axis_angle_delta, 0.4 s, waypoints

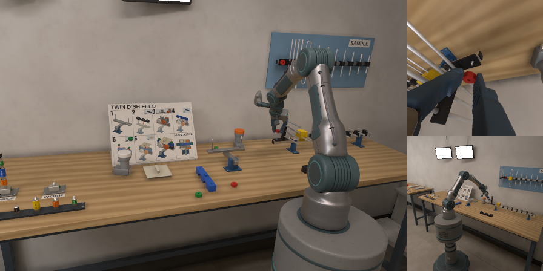R 543 -457 136, 22 -48 -85, 92 38 2, 24. Base. Camera -312 943 631, 67 -67 -33, -69 -72 5

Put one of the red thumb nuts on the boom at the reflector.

position: -0.2 -0.1 -2.6; rotation: 0.47 0.12 0.87 0.5; gripper: 1.5
base: 0.0 0.0 0.0
